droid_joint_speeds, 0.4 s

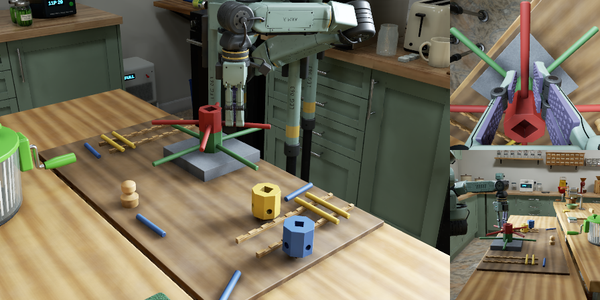R joints -92 112 63 130 56 95 -150, 521 100 134, 0 0 -100, 96 28 0, 23. Torso joints 602. Base. Camera 1666 547 621, -84 -35 -43, -38 92 -1

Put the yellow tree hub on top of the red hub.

[0.28, -0.16, 0.13, -0.48, 0.25, 0.27, 0.74, 0.62, 0.000, 0.000, 0.000, 0.000]
